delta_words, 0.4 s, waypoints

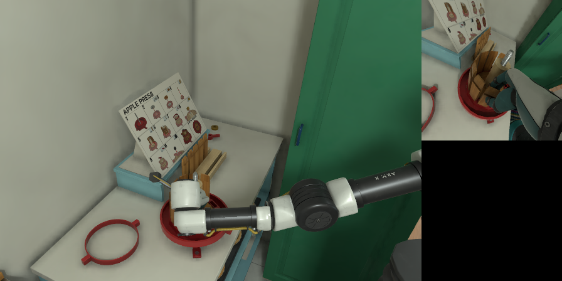R -59 729 714, -24 96 13, 44 -1 90, 6, tips 15 36 124, 23 57 126, 5 58 125, -10 40 61, -20 36 57. Base. Camera 1727, 2 55 84, 100 -3 0

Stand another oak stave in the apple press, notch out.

R away 1 open 5t500497500i500503500m500503500r500500500l501500500 B500500500
